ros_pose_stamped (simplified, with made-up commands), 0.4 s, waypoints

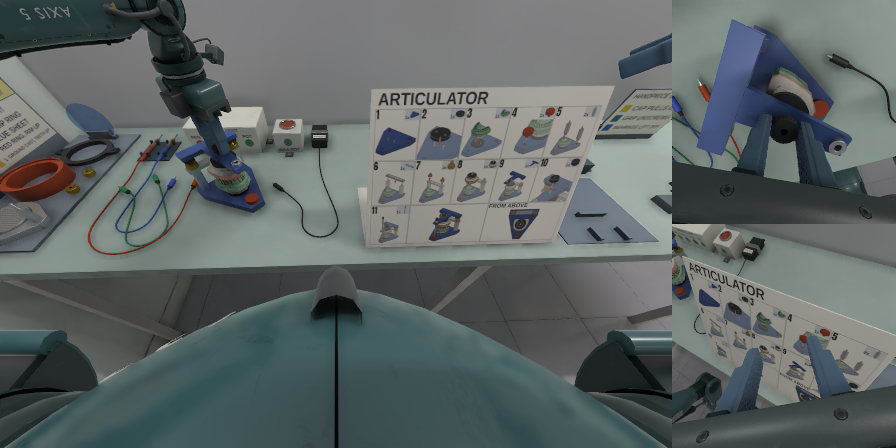R 412 -351 318, 54 46 -71, 64 -77 0, 44. L 514 244 140, 0 0 -100, -51 -86 0, 25. Base. Head 0 52. Camera 104 0 403, 62 0 -79, 0 -100 0
right_pose: {position: {x: 0.4123, y: -0.3510, z: 0.3176}, orientation: {x: -0.868, y: -0.317, z: -0.360, w: 0.131}}
right_gripper: {position: 0.0443}
left_pose: {position: {x: 0.5144, y: 0.2444, z: 0.1401}, orientation: {x: -0.965, y: 0.262, z: -0.001, w: 0.001}}
left_gripper: {position: 0.0250}
base: {forward: 0.0000, left: 0.0000, turn_left: 0.000}
head: {pan: 0.001, tilt: 0.908}

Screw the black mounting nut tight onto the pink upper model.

right_pose: {position: {x: 0.4125, y: -0.3510, z: 0.3174}, orientation: {x: -0.868, y: -0.317, z: -0.360, w: 0.131}}
left_pose: {position: {x: 0.5146, y: 0.2442, z: 0.1392}, orientation: {x: -0.770, y: 0.638, z: -0.001, w: 0.001}}
left_gripper: {position: 0.0224}
base: {forward: 0.0000, left: 0.0002, turn_left: 0.000}
